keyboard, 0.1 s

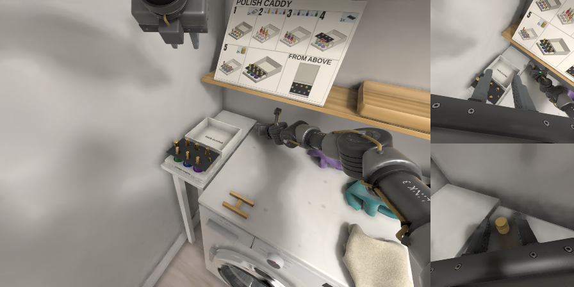R 241 541 749, -10 46 88, 99 0 11, 42. L -64 89 428, 4 63 78, 100 1 -5, 35. Base. Head -3 41. Camera 558, 0 66 75, 100 0 0

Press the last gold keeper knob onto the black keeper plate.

R> x11
